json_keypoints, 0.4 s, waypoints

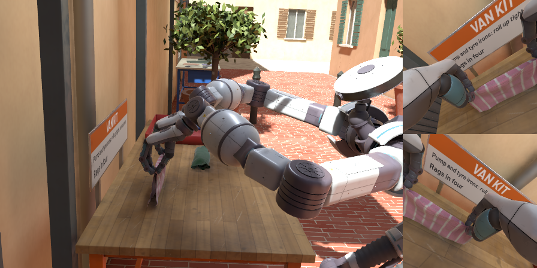R 888 -86 985, 13 0 -99, 99 1 13, 0, tips 21 50 152, 30 69 154, 6 65 152. L 894 134 988, 13 1 -99, -99 0 -13, 0, tips 22 -49 152, 30 -69 154, 6 -69 153. Base. Camera 749 1429 1459, 0 -97 -26, -100 -1 4
{"right": {"points": [872.6, -85.4, 1103.8, 878.5, -85.9, 983.5, 898.3, -85.8, 986.1], "thumb": [21.3, 50.1, 151.9], "index": [29.7, 68.8, 154.3], "middle": [5.8, 65.0, 152.4]}, "left": {"points": [877.9, 133.3, 1106.5, 883.9, 134.0, 986.3, 903.7, 134.1, 988.9], "thumb": [22.4, -49.4, 151.5], "index": [29.8, -69.2, 153.8], "middle": [6.1, -69.1, 153.1]}, "base": [0.0, 0.0, 0.000]}

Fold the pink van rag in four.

{"right": {"points": [863.5, -85.2, 1127.3, 872.8, -85.3, 1007.3, 892.5, -85.2, 1010.5], "thumb": [23.7, 63.9, 146.9], "index": [29.2, 57.7, 150.2], "middle": [5.9, 65.2, 152.1]}, "left": {"points": [866.6, 132.9, 1129.9, 876.4, 133.8, 1009.8, 896.1, 133.9, 1013.1], "thumb": [23.5, -60.7, 147.1], "index": [29.4, -60.3, 150.6], "middle": [6.3, -66.3, 151.9]}, "base": [0.0, -0.2, 0.000]}
